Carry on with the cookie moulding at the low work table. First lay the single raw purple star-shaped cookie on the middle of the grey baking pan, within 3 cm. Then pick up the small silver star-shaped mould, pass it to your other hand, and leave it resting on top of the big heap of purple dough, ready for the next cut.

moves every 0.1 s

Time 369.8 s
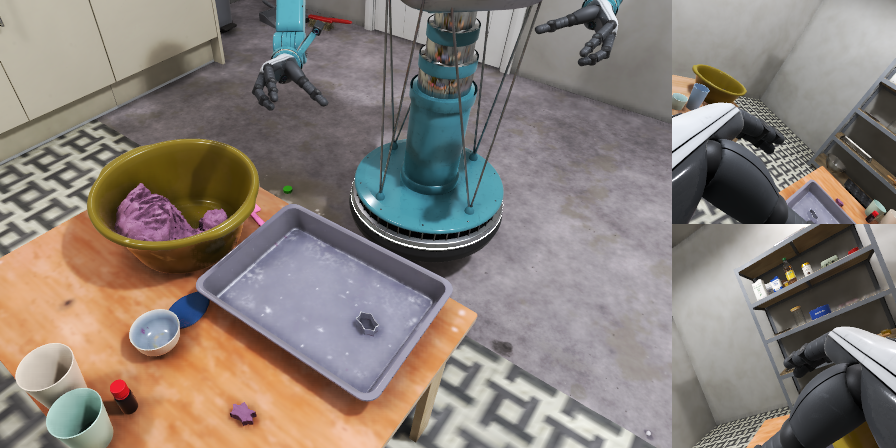C545 R483618453551525418426464443096t515488623i521606624m504606625e479569558 L604599472411524462461500592096t515512623i521394624m504394625e669567573

hold
Rm500498500
Ri498500500m500481499
Ri496500500m500456485
Ri495500500m501446462
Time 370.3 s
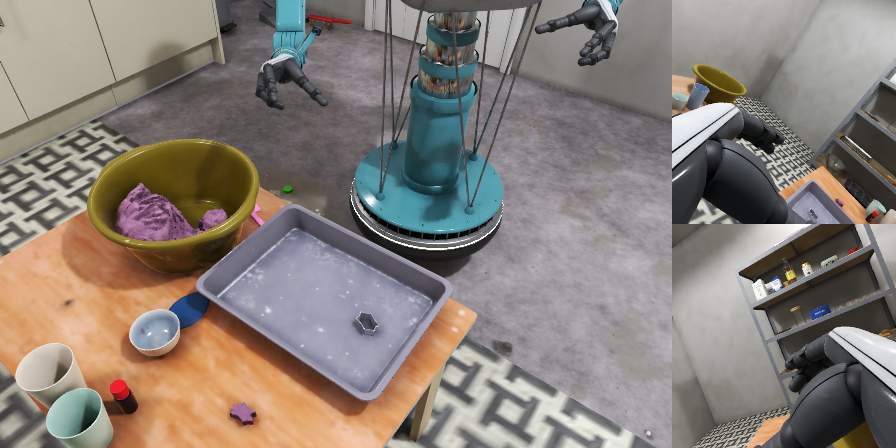C545 R483618453551525418426464443085t515488623i518605624m504571616e479569558 L604599472411524462461500592096t515512623i521394624m504394625e669567573

Rm502460457
Ri498500500m502484470
Rm501496488
Rm500499494
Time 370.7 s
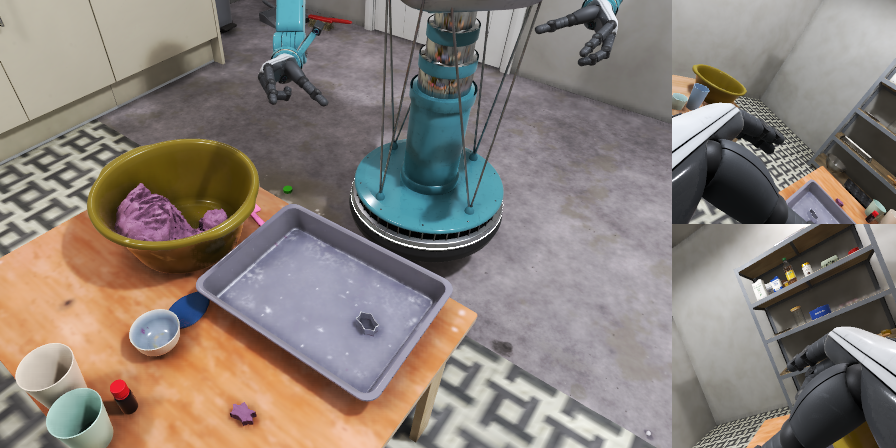C545 R483618453551525418426464443072t515488623i516605624m506544578e479569558 L604599472411524462461500592096t515512623i521394624m504394625e669567573

Rm500500495
Lm500502500
Li498500500m500519499
Li496500500m500544485
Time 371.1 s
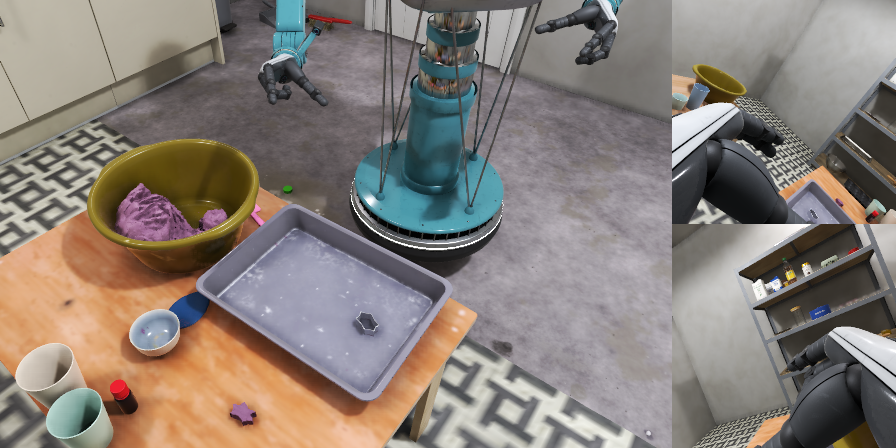C545 R483618453551525418426464443072t515488623i516606624m506544574e479569558 L604599472411524462461500592096t515512623i520394624m504407625e669567573

Li495500500m501554462
Lm502539457
Li498500500m502516470
Lm501504488
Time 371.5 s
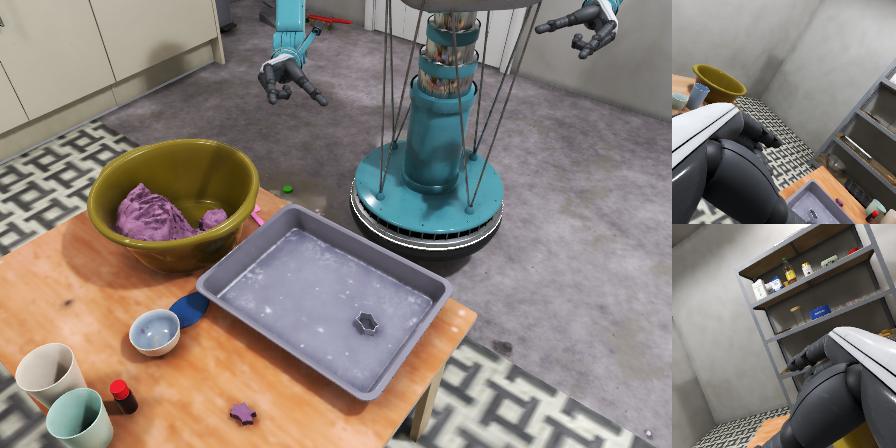C545 R483618453551525418426464443072t515488623i516606624m506544574e479569558 L604599472411524462461500592072t515512623i516395624m506456580e669567573

Lm500501494
Lm500500495
R496496491501500500500
R490490477503501500500 Lm500500499
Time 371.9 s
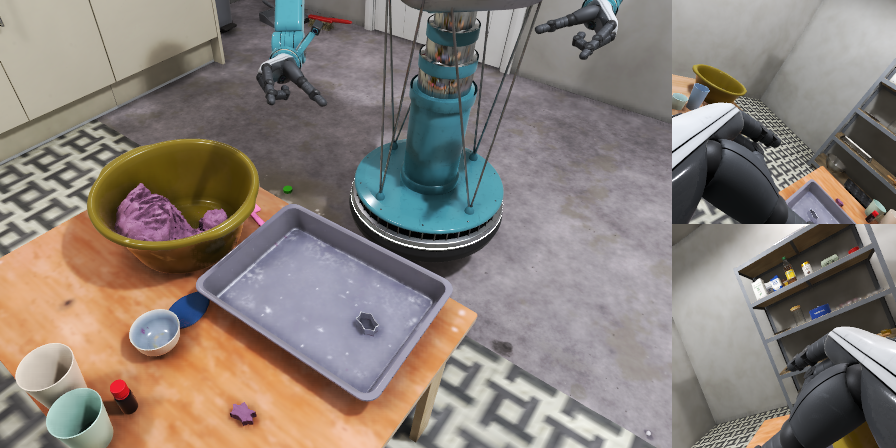C545 R482617451551526418426465443072t515488623i515605624m506544574e479569557 L604599472411524462461500592072t515512623i516394624m506456574e669567573

R485485464504501500500
R483483458504501500500
R481481456505502500500
R481481456505502501500
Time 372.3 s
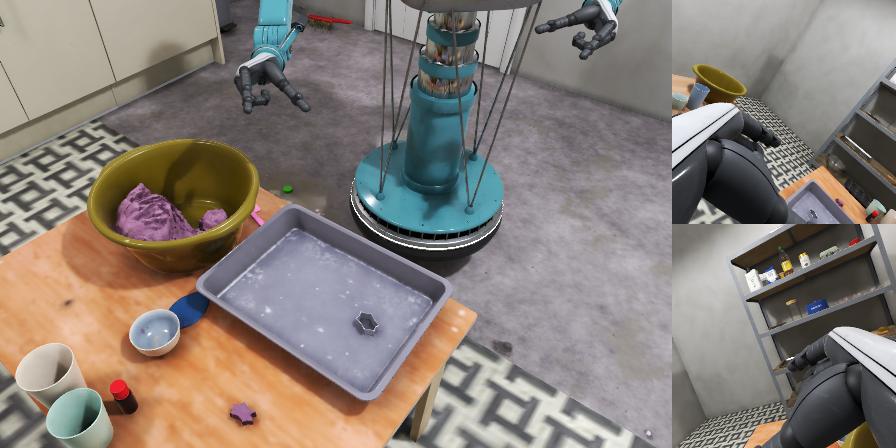C545 R474610433550531419425468442072t515488623i515606624m506544574e475571550 L604599472411524462461500592072t515512623i516394624m506456574e669567573

R481481456505502501500
R481481456505502500500
R481481456505502500500
R481481456505502500500
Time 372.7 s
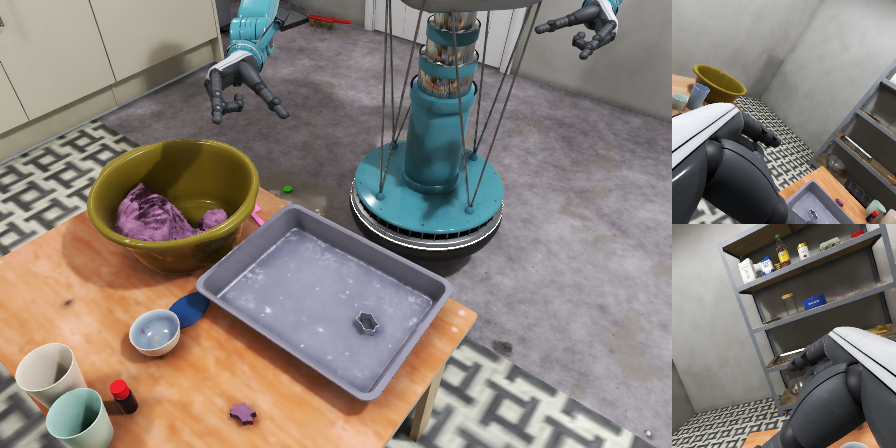C545 R467602414548537420424472442072t515488623i515606624m506544574e471573537 L604599472411524462461500592072t515512623i516394624m506456574e669567573

R481481456505502501500
R481481456505502501500
R481482456505502500500
R481481455505502500500
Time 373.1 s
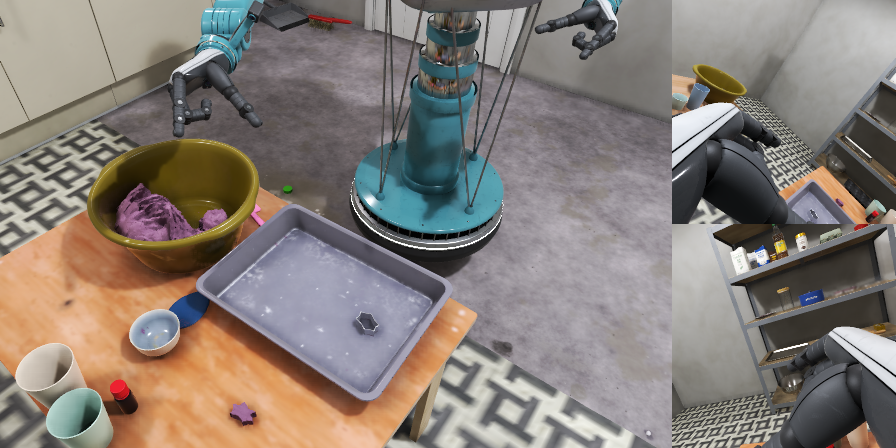C545 R458595396546542422422476442072t515488623i515606624m506544574e467573520 L604599472411524462461500592072t515512623i516394624m506456574e669567573

R481481455506501501500
R481481456505501501500
R482483459505502500500
R485485464504502500500
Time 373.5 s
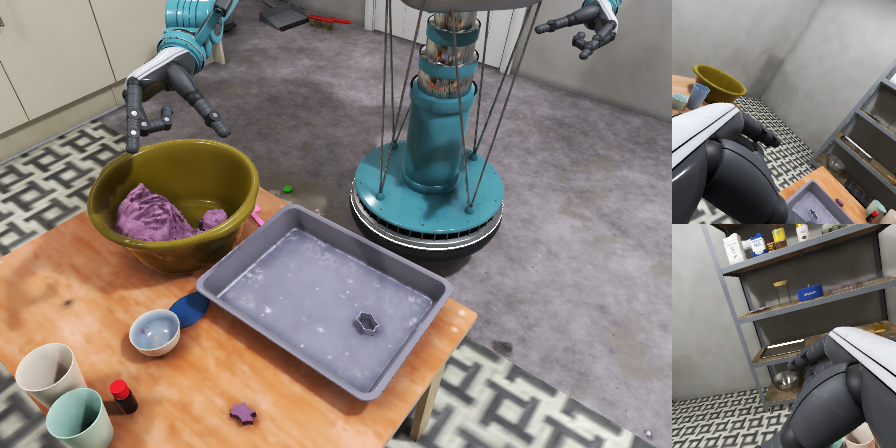C545 R451587378544548424421480441072t515488623i515606624m506544574e462565501 L604599472411524462461500592072t515512623i516394624m506456574e669567573

R490489475503501501500
R495495489
hold
hold
hold
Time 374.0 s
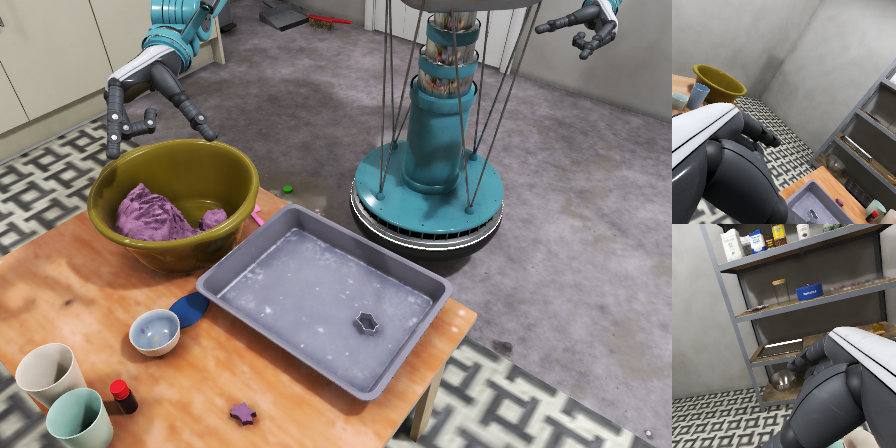C545 R449585373544550425421481441072t515488623i515606624m506544574e461561494 L604599472411524462461500592072t515512623i516394624m506456574e669567573

hold
hold
R500502500 L500501500
R500506500e500506500 L500505500e500504499
R500511500e501513500 L500510500e501509499
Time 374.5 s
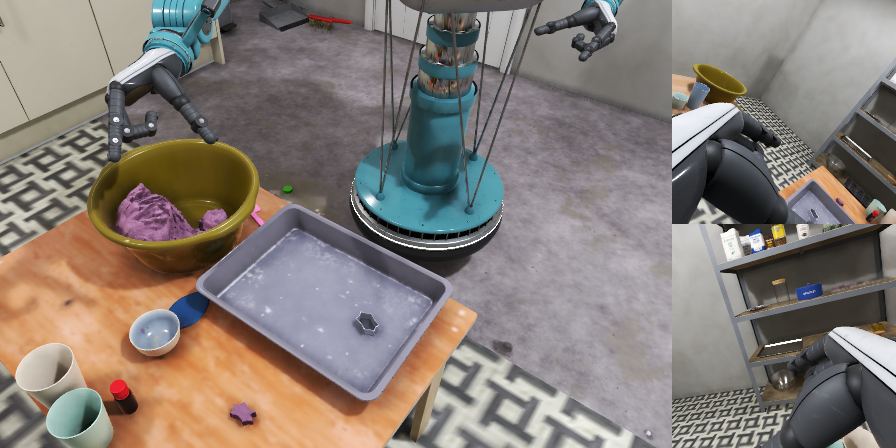C545 R449587373544550425421481441072t515488623i515606624m506544574e461562494 L604600472411524462461500592072t515512623i516394624m506456574e669568573

R500516500e501519500 L500515500e501513499
R500519499e501523500 L500519500e501516499
R500523500501500500500e501526499 L500523500e501519498
R500527500e501527499 L500526500501500500500e501520496
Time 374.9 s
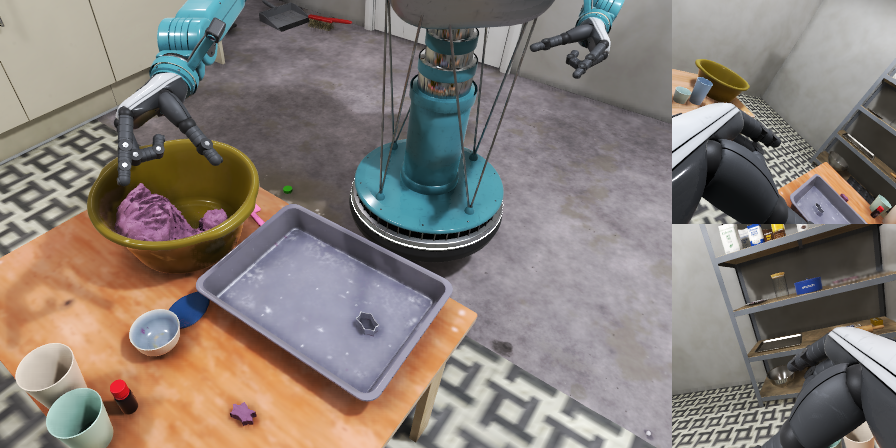C545 R449595373544550425421481441072t515488623i515606624m506544574e462571494 L604608472411524462461500592072t515512623i515394624m506456574e670574572

R500529500e501526499 L500528500e501520496
R500526500e501525499 L500525500e501519496
R500522499e501524500 L500522500e501518497
R500521499e501524500 L500521500e501518497
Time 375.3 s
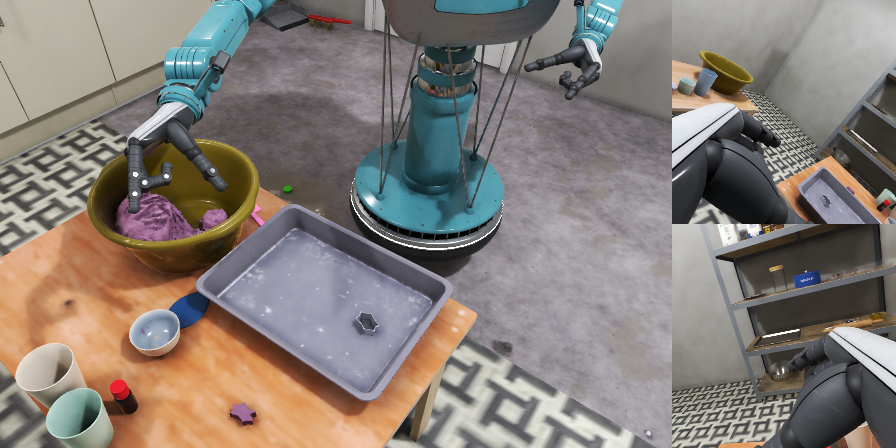C545 R449607373544551426421481441072t515488623i515606624m506544574e462582494 L604620472411525462461499592072t515512623i515394624m506456574e670582571

R500523500e500525500 L500523500e501518497
R500523500e500525501 L500523500e501518497
R500522500e500525501 L500521500e501517497
R500522500e501525500 L500521500e501517497
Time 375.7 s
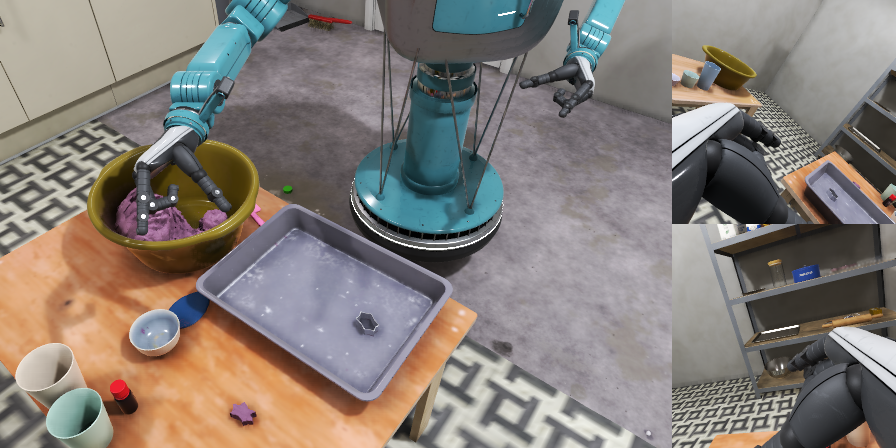C545 R449617373544551426421481441072t515488623i515606624m506544574e462592494 L604629472411525462461499592072t515512623i515394624m506456574e671590570

R500521500e500524500 L500521500e501517497
R500521500e500524500 L500522500e501517496
R500520500e500523500 L500520499e502517496
R500521500e500523500 L500521500e502516496
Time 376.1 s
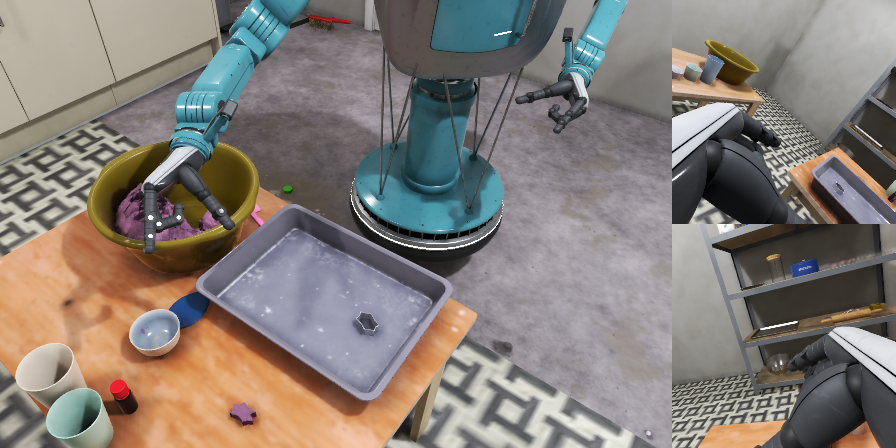C545 R449625373544551426421481441072t515488623i515606624m506544574e462603494 L604637472411525462461499592072t515512623i515394624m506456574e671597568

R500522500e500523500 L500522500e502516496
R500522500e500523500 L500522500e502517495
R500521500e500523500 L500521500e502516495
R500520500e500523500 L500521500e502516496
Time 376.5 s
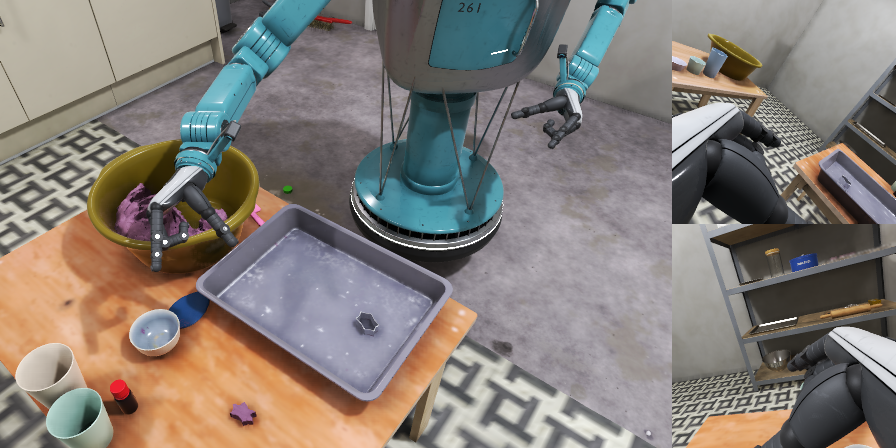C545 R449635373544551426421481441072t515488623i515606624m506544574e462612494 L604647472411525462461499592072t515512623i515394624m506456574e672604566

R500521500e501523500 L500521500e502516495
R500521500e501522500 L500520500e502516495
R500520500e501522500 L500520500e502516495
R500520500e500522500 L500521500e502516494
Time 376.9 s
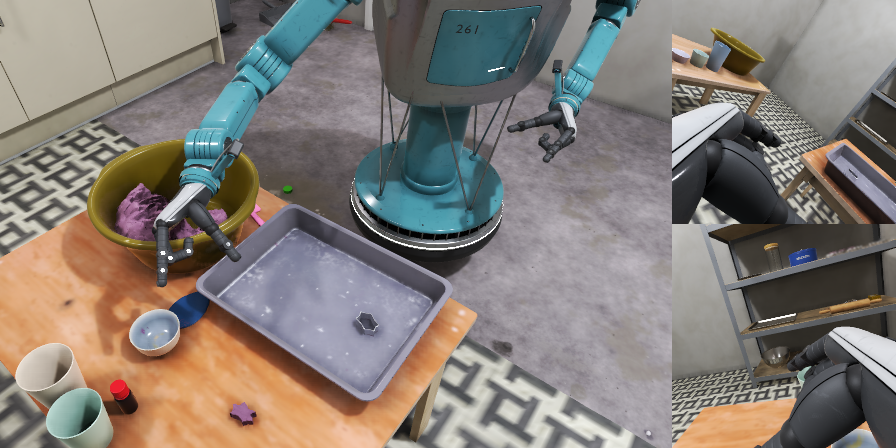C545 R449643373544551426421481441072t515488623i515606624m506544574e463622494 L604656472411525462461499592072t515512623i515394624m506456574e673610564

R500520500e501522501 L500520500e503516494
R500516500e501522501 L500517500e503514495
R500511500e501520501 L500513500499500500500e503512496
R500507500499500500500e501514501 L500509500
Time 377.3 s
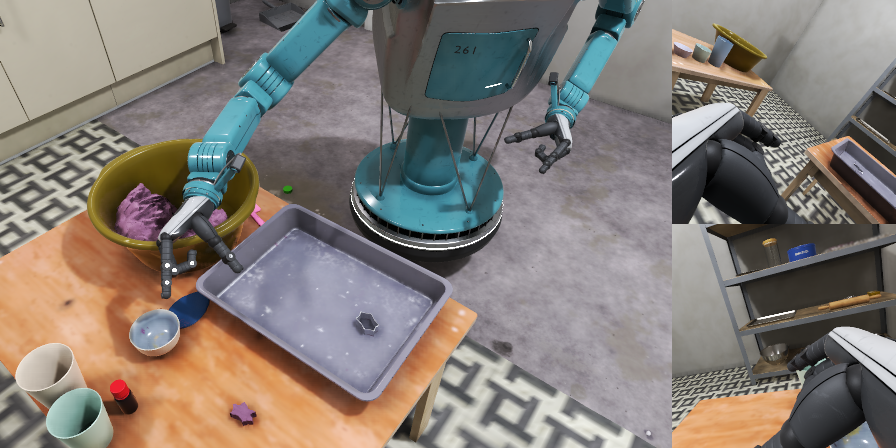C545 R449650373544551426421481441072t515488623i515606624m506544574e463631494 L604662472411524462461499592072t515512623i515394624m506456574e674616562

Re501506501
hold
hold
R500501500
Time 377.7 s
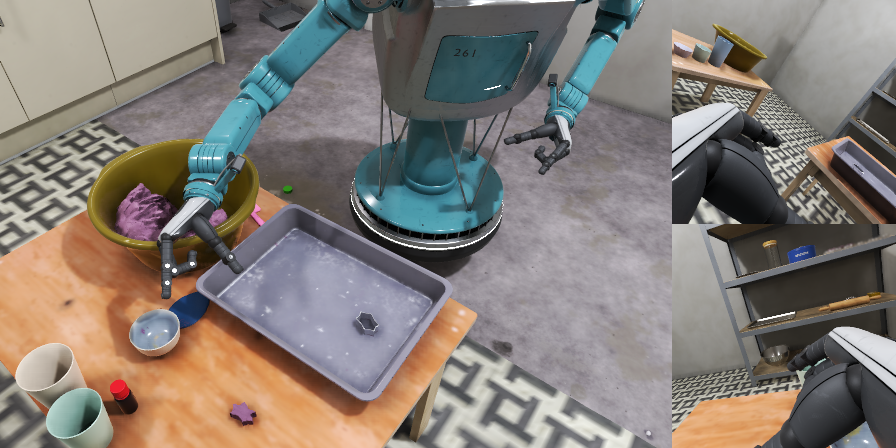C545 R449649373544550425421481441072t515488623i515606624m506544574e463632494 L604663472411524462461500592072t515512623i515394624m506456574e674617562

hold
hold
R494505484503501500500
R488509467506502501500
R483510455509502502500
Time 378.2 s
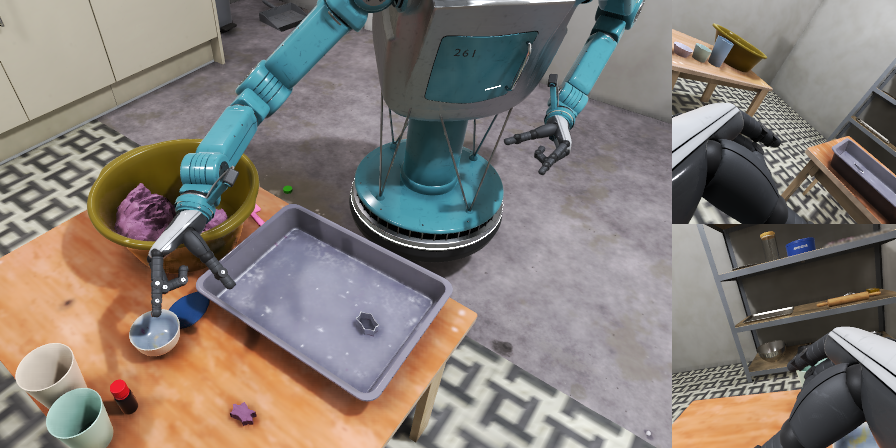C545 R446652364542554427421483442072t515488623i515606624m506544574e463631487 L604663472411524462461500592072t515512623i515394624m506456574e674617562

R482511453510502502500
R485515452511503502500
R493521454513504502500
R510526462514504503500
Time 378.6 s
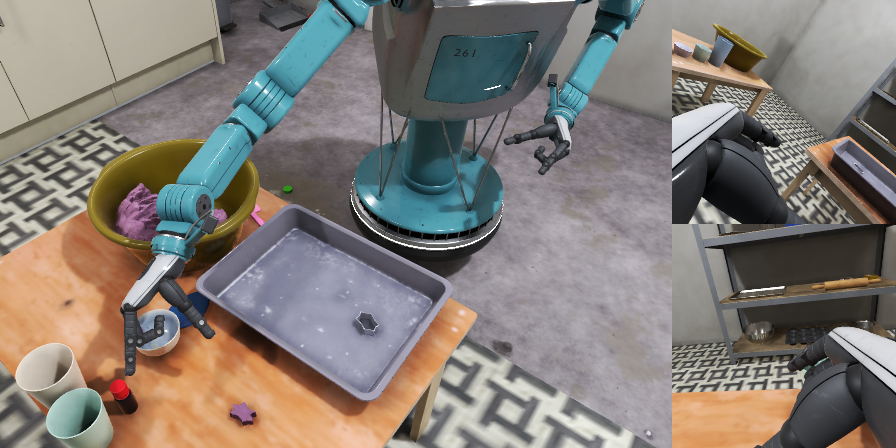C545 R440658348539565434419490442072t515488623i515606624m506544574e466624461 L604663472411524462461500592072t515512623i515394624m506456574e674617562

R527532474514504503500
R537535487513503503500
R541533496512503503500
R538528501510503503500
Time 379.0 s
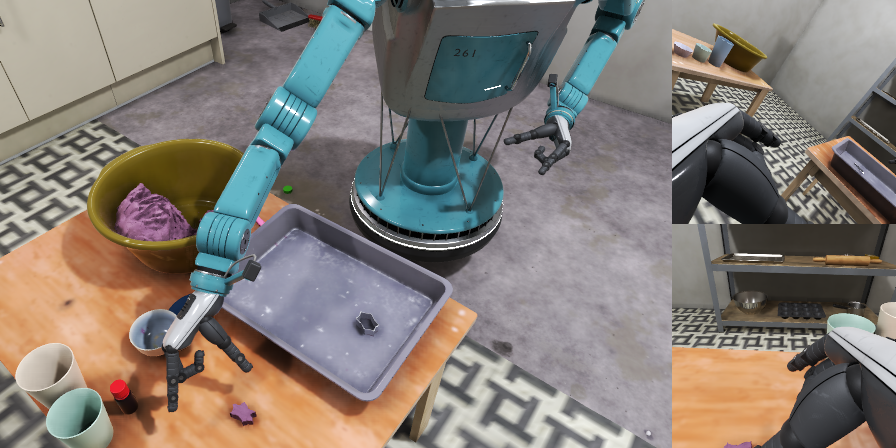C545 R456673341533578447416498445072t515488623i515606624m506544574e477626450 L604663472411524462461500592072t515512623i515394624m506456574e674617562

R532524502508502502500
R519514501505501501500
R507505500
hold
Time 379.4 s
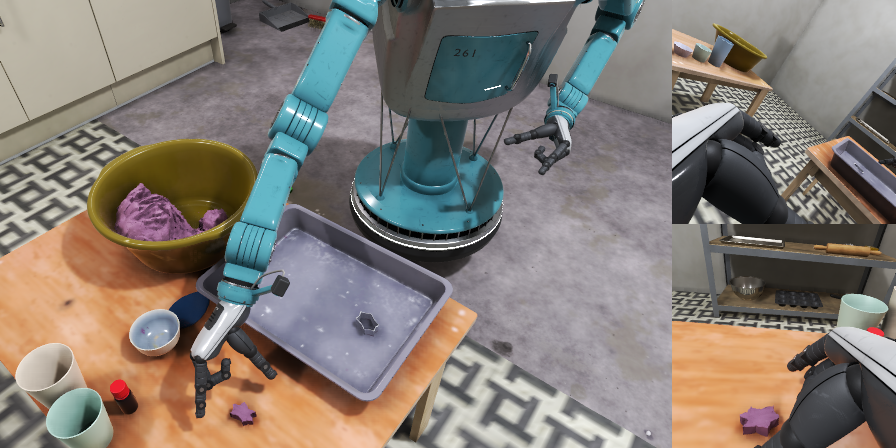C545 R462678342531582451415500447072t515488623i515606624m506544574e483629450 L604663472411524462461500592072t515512623i515394624m506456574e674617562

hold
R500500500t505509501i506500500
Rt504517503i507490503
Rt503519502i505487503
R500500500t502519500i501486503
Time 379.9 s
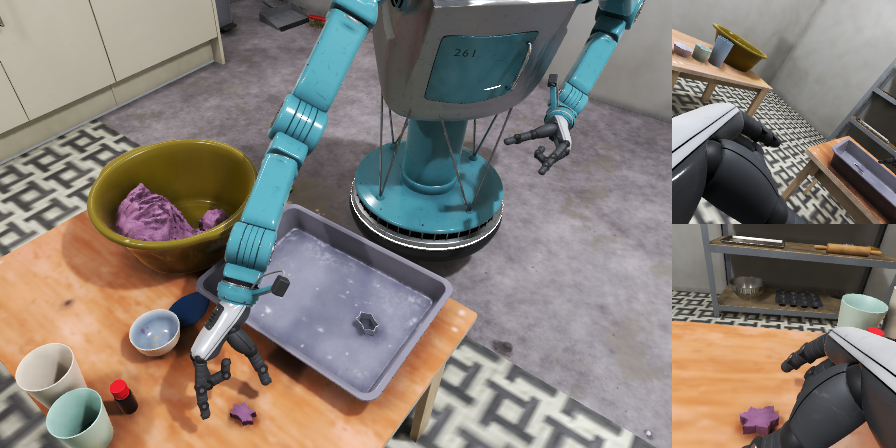C545 R462678342531582451416500446057t519500625i521600626m506544574e483629449 L604663472411524462461499592072t515512623i515394624m506456574e674617562

Rt502515499i500489501
Rt501509499i499492500
Ri500495500
Ri500495499
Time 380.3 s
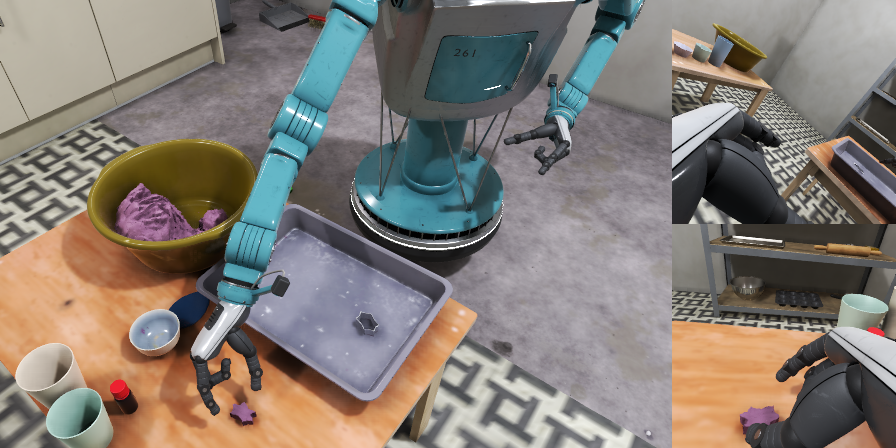C545 R462678342531582452416500446032t521517625i521585627m506544574e483629450 L604663472411524462461500592072t515512623i515394624m506456574e674617562

Ri500495499
Ri500496499
Ri500495499
hold
hold
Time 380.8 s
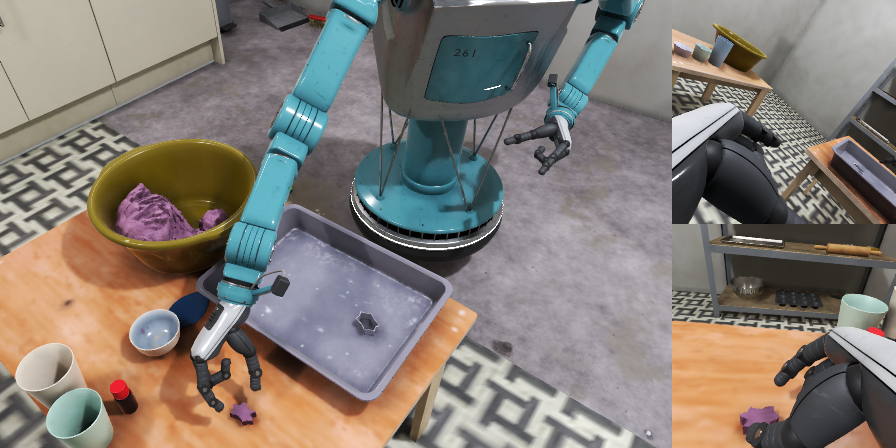C545 R462678342531582451416500446028t520518625i521578626m506544574e483629449 L604663472411524462461499592072t515512623i515394624m506456574e674617562

R502509497
R503517495
R504518495
R503514496
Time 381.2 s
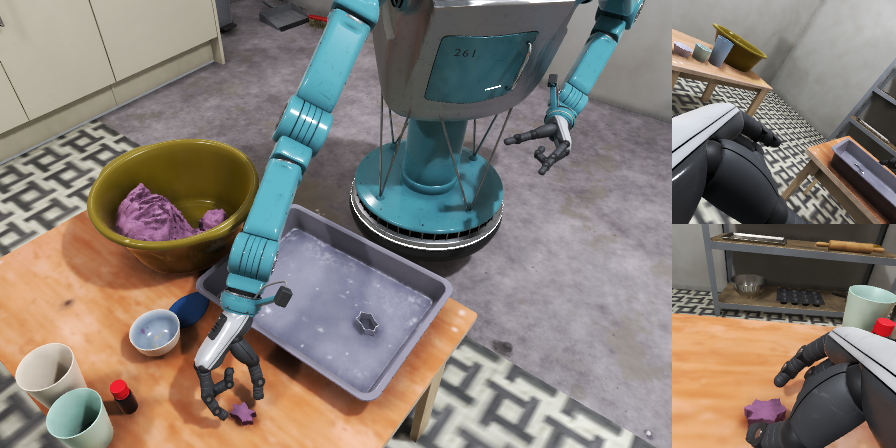C545 R463683340531582452416500446027t520518625i521576626m506544574e485628446 L604663472411524462461499592072t515512623i515394624m506456574e674617562

R501511497
R501510499
R501506499
hold
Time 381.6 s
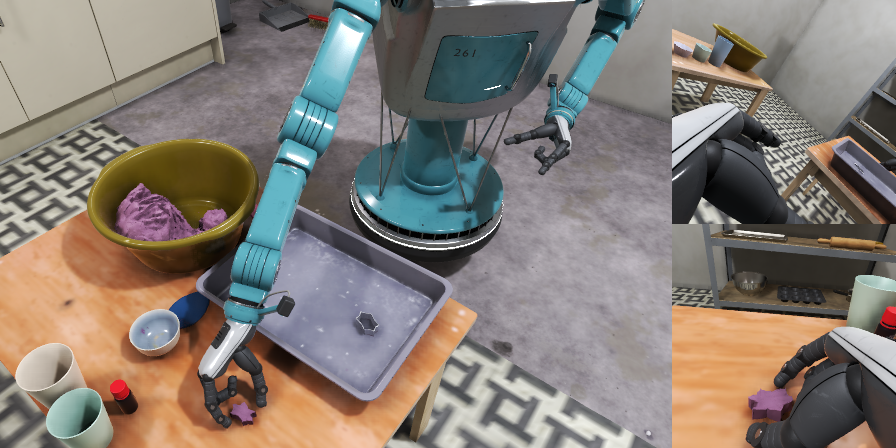C545 R464688340531582452416500446027t520518625i521576626m506544574e488626443 L604663472411524462461499592072t515512623i515394624m506456574e674617562

hold
hold
Rt500513500i500490500
hold
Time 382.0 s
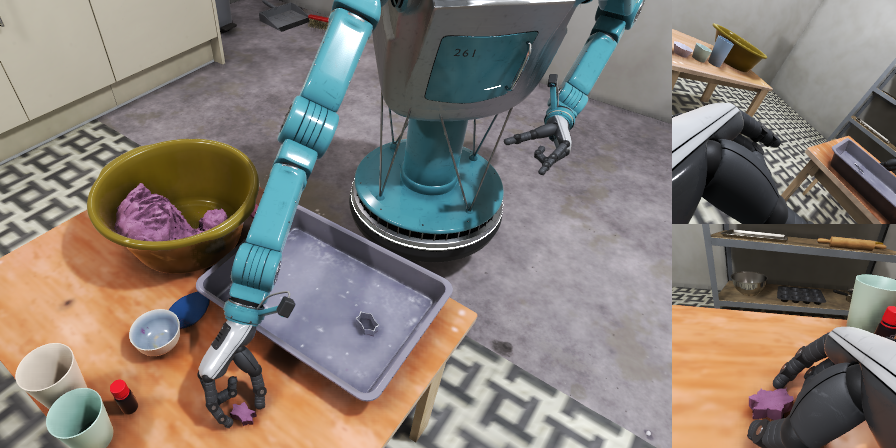C545 R464688339531582452416500446018t520524625i521571626m506544574e488626443 L604663472411524462461499592072t515512623i515394624m506456574e674617562

Ri500490500
hold
hold
hold
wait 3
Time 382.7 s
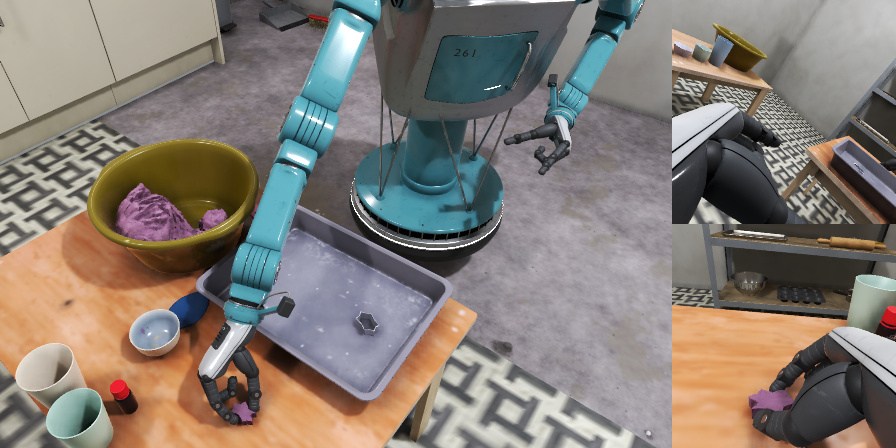C545 R464687339531582451416500446009t521530625i521565626m506544574e488626443 L604663472411524462461499592072t515512623i515394624m506456574e674617562

R500495500
R500489500
R500483500
R500480500
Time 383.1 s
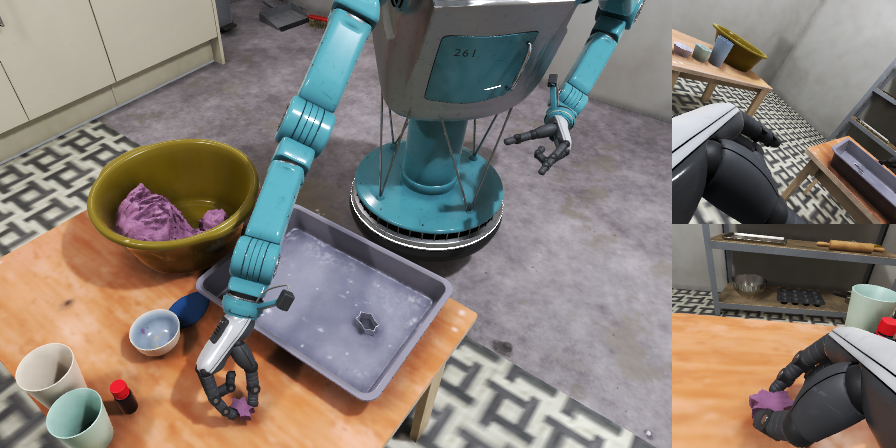C545 R464682339531582451416500446009t521530625i521564626m506544574e486628445 L604663472411524462461499592072t515512623i515394624m506456574e674617562

R500475500
R500473500
R500482500
R500494500
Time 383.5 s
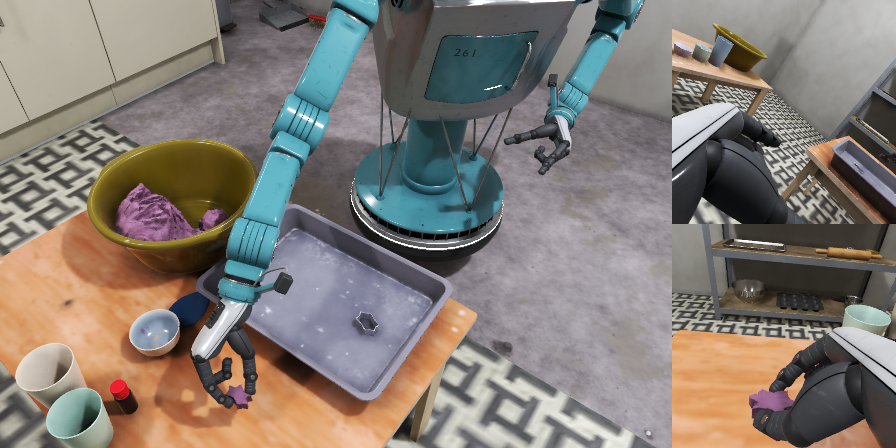C545 R464674339531582452416500447009t521530625i521564626m506544574e483628448 L604663472411524462461499592072t515512623i515394624m506456574e674617562

hold
hold
hold
R503488506e492502509
R507477513500502500500e488507518
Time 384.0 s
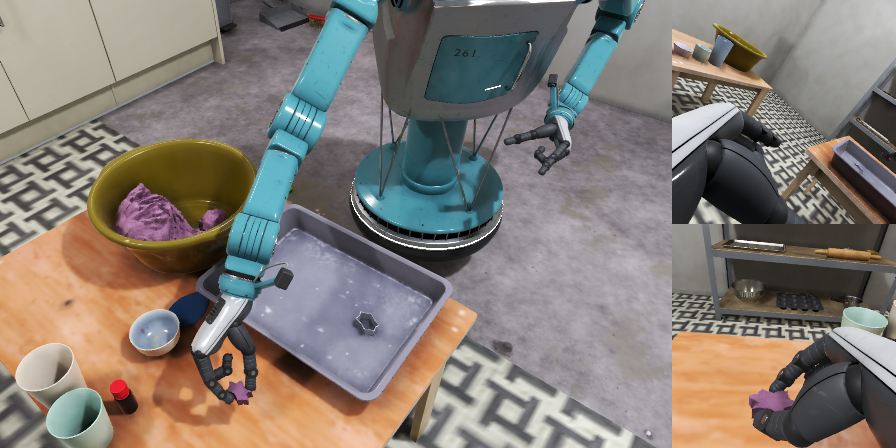C545 R464670341530582451415500447009t521530625i521564626m506544574e482629449 L604663472411524462461499592072t515512623i515394624m506456574e674617562

R515479526500504500500
R521490536500506499500
R523497542500506499500
R524500544500505500500
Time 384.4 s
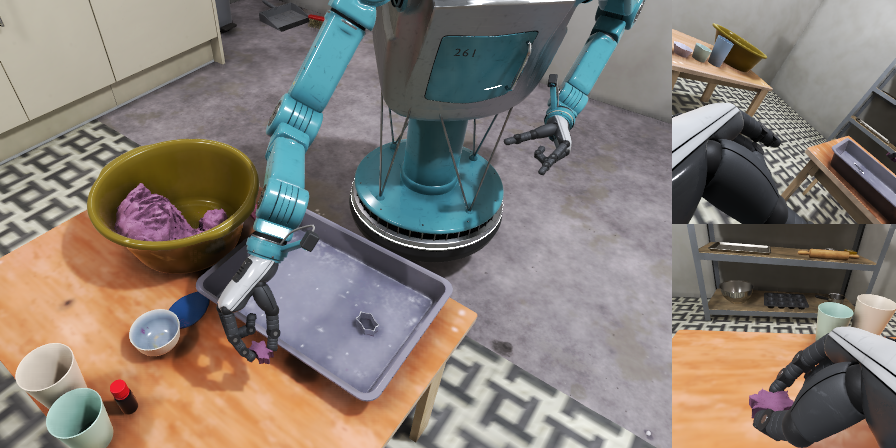C545 R473666356527582449411500454009t521530625i521564626m506544574e480637463 L604663472411524462461499592072t515512623i515394624m506456574e674617562

R525501544501505500500
R525501544501505500500
R525501543500505500500e507514535
R525501543500505500500e508512535
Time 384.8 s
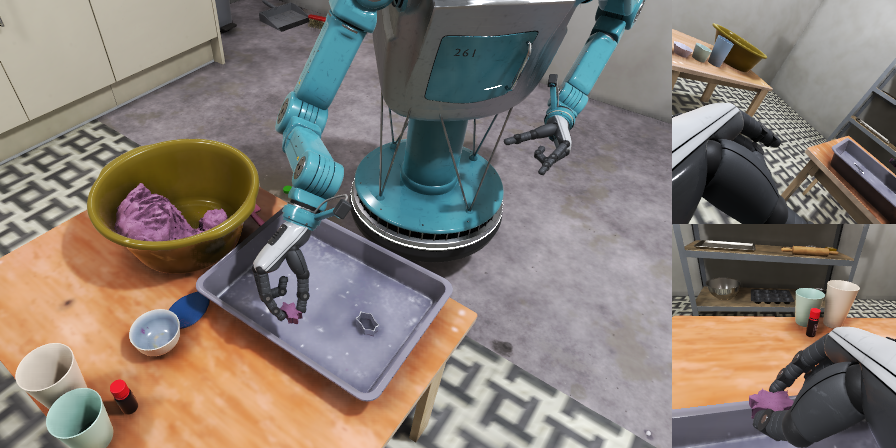C545 R482666372523582447409500459009t521530625i521564626m506544574e482644478 L604663472411524462461499592072t515512623i515394624m506456574e674617562

R525502544501505499500e511511534
R524505543501505499500e514511534
R522514539500505500500e516509534
R519524533500504500500e516507532
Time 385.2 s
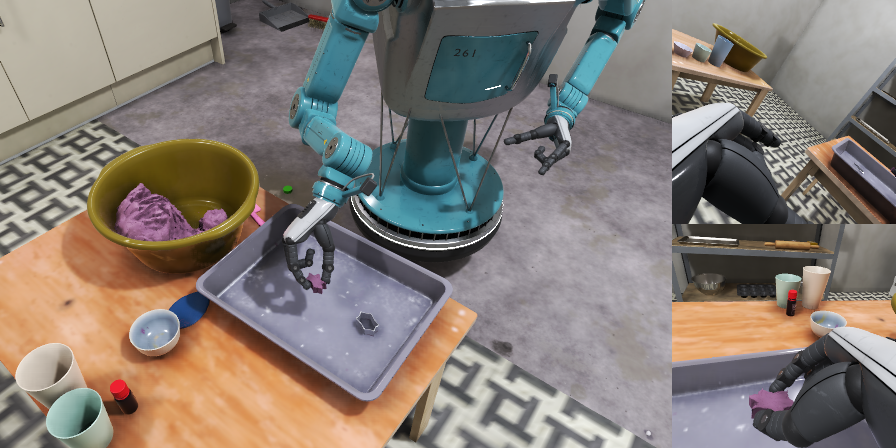C545 R493670391519582445406500467009t521530625i521564626m506544574e487648493 L604663472411524462461499592072t515512623i515394624m506456574e674617562

R512531521500503500500e514505524
R506533509e510503513
R502529502501501500500e507502506
R500523501e505501503
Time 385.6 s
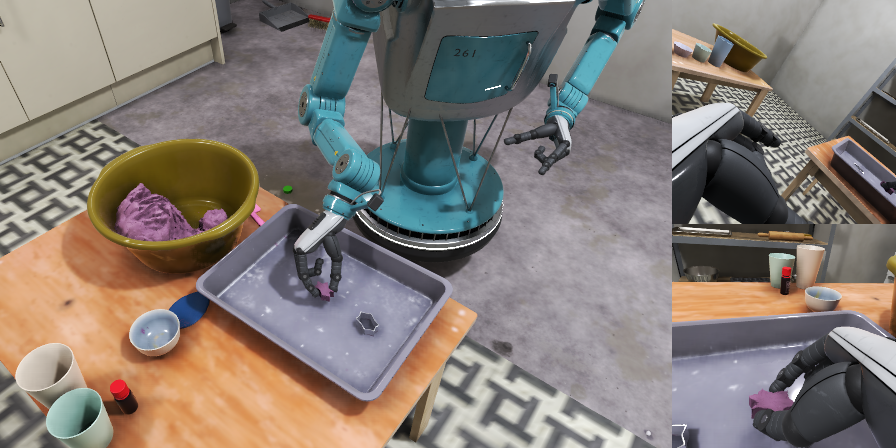C545 R495682395518582445405500469009t521530625i521564626m506544574e492650500 L604663472411524462461499592072t515512623i515394624m506456574e674617562

R500517500e503501502
R500513501e502501501
R500507500e502500501
Re501500500
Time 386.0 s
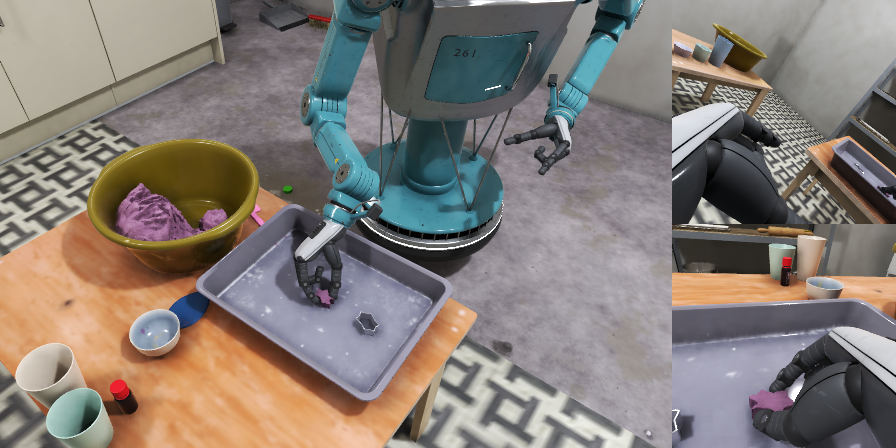C545 R495687395518582446405500469009t520530625i521564626m506544574e493650501 L604663472411524462461500592072t515512623i515394624m506456574e674617562

hold
hold
hold
Rt493492499i493506499
Rt492485499i491513499
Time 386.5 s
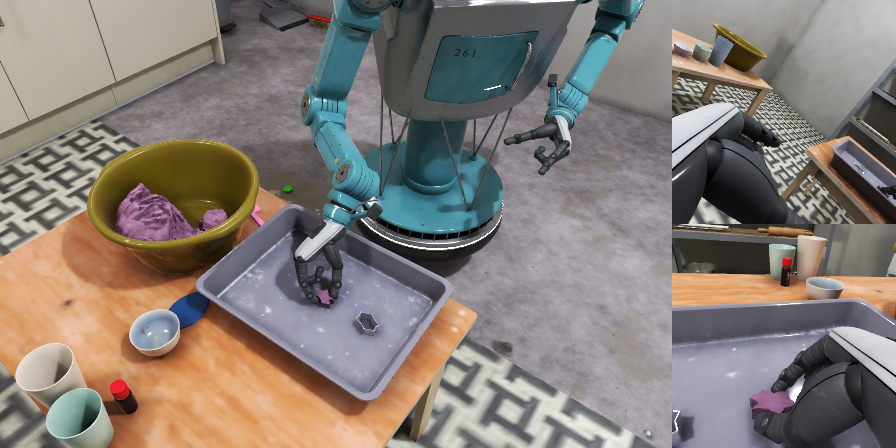C545 R495687395518582446405500469015t517526624i518568625m506544574e493650500 L604663472411524462461499592072t515512623i515394624m506456574e674617562

Rt495488499i494511499
Ri499505500
Rt500497500
hold
Rt500498501
Rt500499501
hold
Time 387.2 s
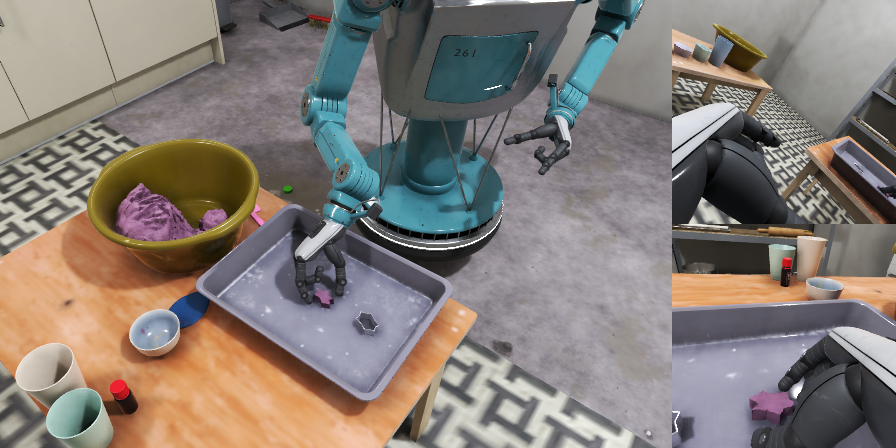C545 R495686395518582446405500469028t515517624i515576625m506544574e493650500 L604663472411524462461499592072t515512623i515394624m506456574e674617562

Rt500500501
R500499500
R500495500t499501500
R500490500
R500486499t500501499
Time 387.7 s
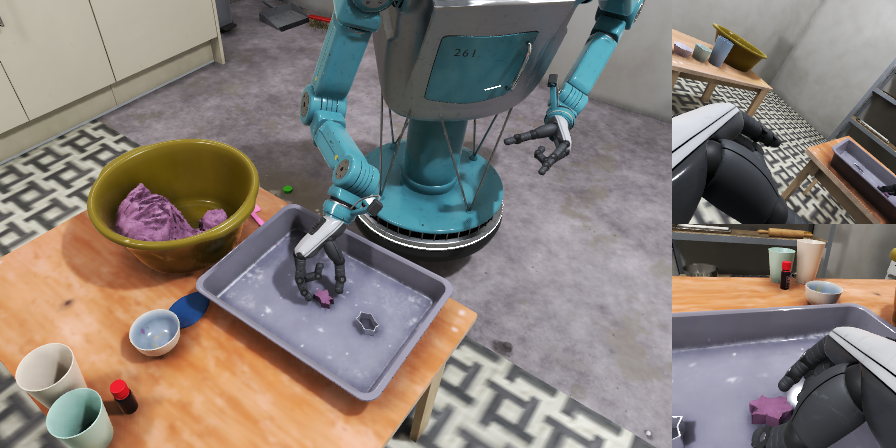C545 R495684395518582446405500469027t515518625i515576625m506544574e493650500 L604663472411524462461499592072t515512623i515394624m506456574e674617562

R500484499
R500481500
R500483500e496499497
R500491500e497499498
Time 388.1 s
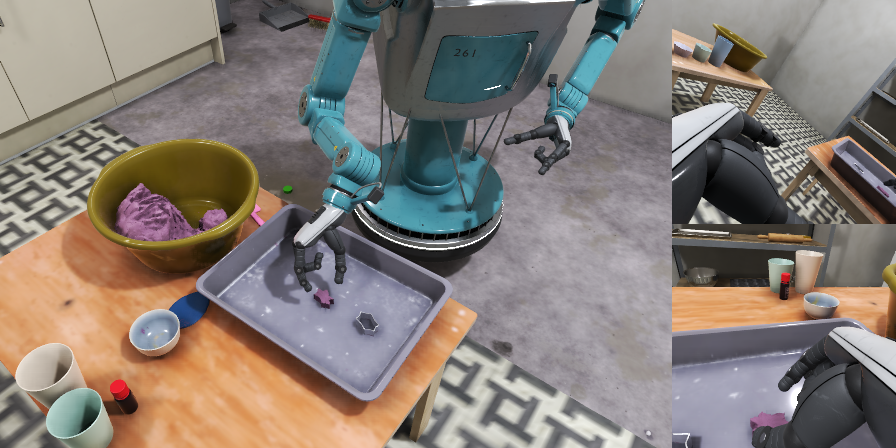C545 R495677395518582445405500469027t515518624i515576625m506544574e492650499 L604663472411524462461499592072t515512623i515394624m506456574e674617562

Re499499499
hold
hold
R502499499502494504500t500497500i500503500
R504497497505488509500t500491500i500509500
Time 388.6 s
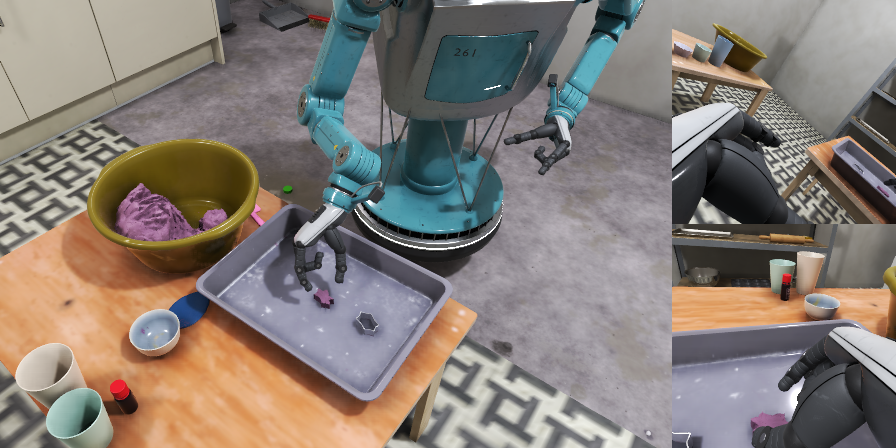C545 R495677395518583447406499467028t515517624i515576625m506544574e491649499 L604663472411524462461499592072t515512623i515394624m506456574e674617562

R506496496506485511500t500487500i500513500
R508497496506485510500
R507498496506485510500
R505498497507485510500e480491489
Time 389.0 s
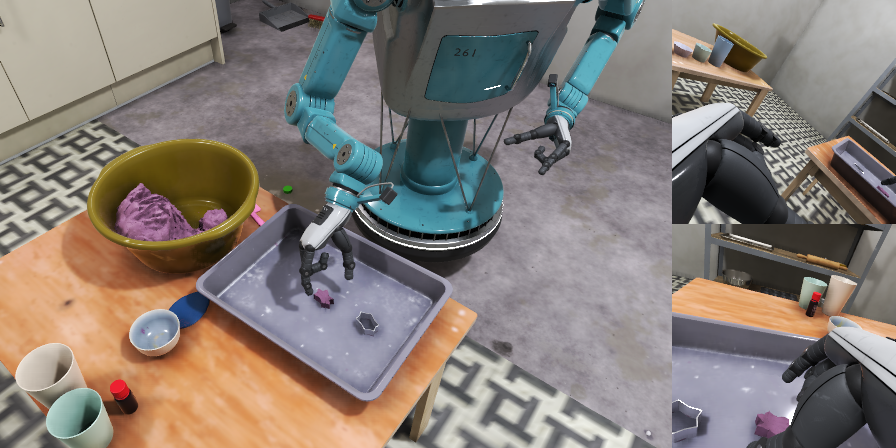C545 R498676394515589457415490449046t515506624i515588625m506544574e484647495 L604663472411524462461500592072t515512623i515394624m506456574e674617562

R504499498507484510500
R504499498506484510500
R504499497506485510500
R504499497506485510500
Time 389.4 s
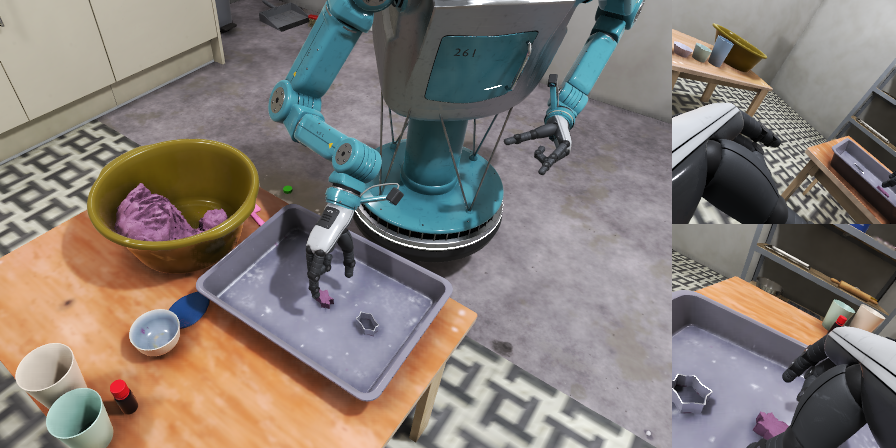C545 R499675393509595470433483428047t515504624i515589625m506544574e477643491 L604663472411524462461500592072t515512623i515394624m506456574e674617562

R504499497506485510500
R505499498507485510500
R505499498507485510500
R505499498506485510500
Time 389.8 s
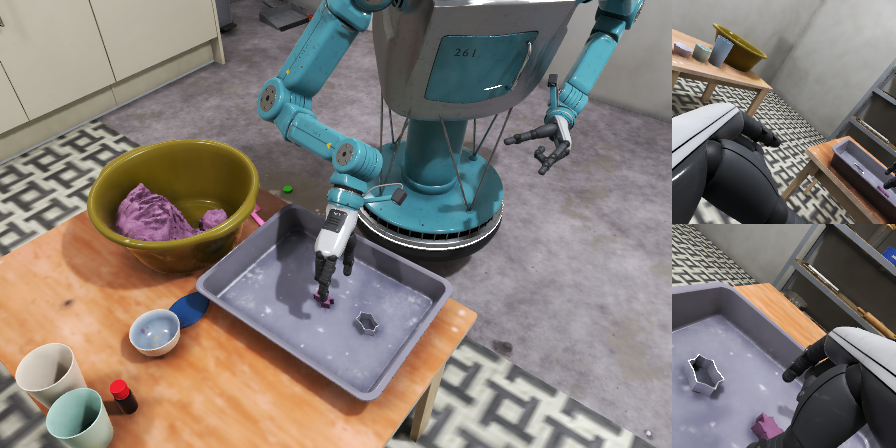C545 R501675393499598480453482414047t515504624i515589625m506544574e472639485 L604663472411524462461499592072t515512623i515394624m506456574e674617562

R505499497506485510500
R506499497506484510500
R506500498507484510500
R505500498507485510500
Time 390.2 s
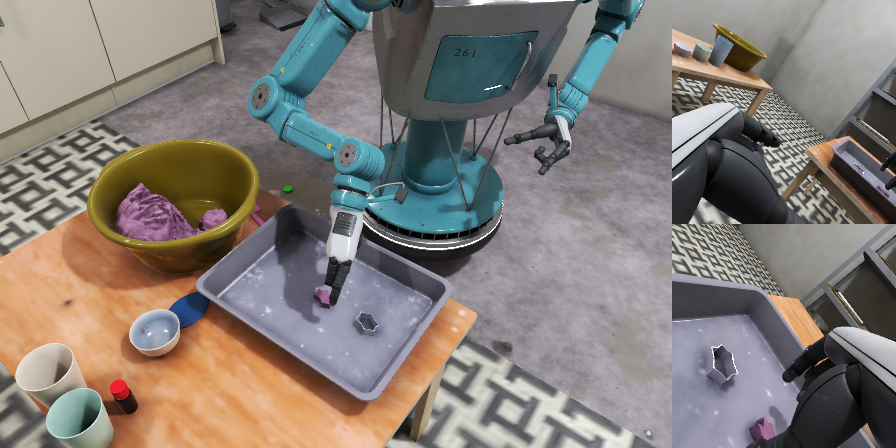C545 R503675392488599487477485404047t515504624i515589625m506544574e469636480 L604663472411524462461500592072t515512623i515394624m506456574e674617562

R505500497506485510500e493490485
R506500498506485510500
R505500498506485510500
R505500498506485510500
